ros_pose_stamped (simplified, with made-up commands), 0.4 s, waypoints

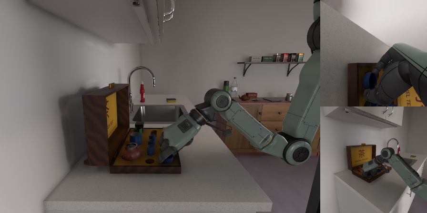R 617 46 45, 38 -40 -83, 71 71 -2, 26, tips 18 25 149, 19 86 150, 8 54 76, -14 52 67. Base. Camera 628 582 354, 3 -97 -23, -100 -3 0
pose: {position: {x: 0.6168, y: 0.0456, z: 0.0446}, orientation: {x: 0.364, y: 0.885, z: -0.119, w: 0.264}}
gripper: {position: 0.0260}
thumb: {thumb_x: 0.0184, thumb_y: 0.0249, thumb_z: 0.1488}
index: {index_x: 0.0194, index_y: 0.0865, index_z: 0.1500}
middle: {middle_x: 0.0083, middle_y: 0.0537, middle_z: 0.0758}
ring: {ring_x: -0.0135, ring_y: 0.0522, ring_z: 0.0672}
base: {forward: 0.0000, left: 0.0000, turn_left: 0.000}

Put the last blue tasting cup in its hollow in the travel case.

pose: {position: {x: 0.6163, y: 0.0456, z: 0.0453}, orientation: {x: 0.364, y: 0.885, z: -0.119, w: 0.264}}
gripper: {position: 0.0292}
thumb: {thumb_x: 0.0183, thumb_y: 0.0223, thumb_z: 0.1489}
index: {index_x: 0.0193, index_y: 0.0883, index_z: 0.1502}
middle: {middle_x: 0.0083, middle_y: 0.0530, middle_z: 0.0764}
ring: {ring_x: -0.0135, ring_y: 0.0514, ring_z: 0.0675}
